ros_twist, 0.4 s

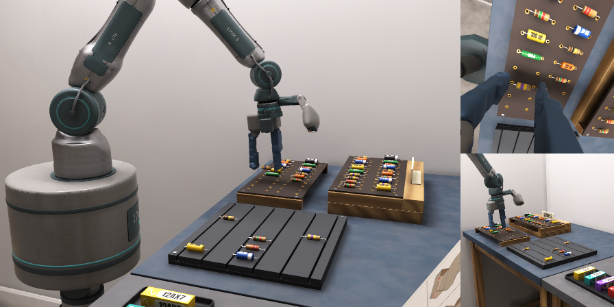R 555 -4 57, 11 -6 -99, 91 -39 13, 49. Camera 392 -1283 394, 3 97 -23, 100 -3 -1

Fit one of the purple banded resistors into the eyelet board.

twist: {linear: {x: 0.015, y: 0.036, z: -0.036}, angular: {x: 0.00, y: 0.00, z: 0.00}}
gripper: {position: 0.042}
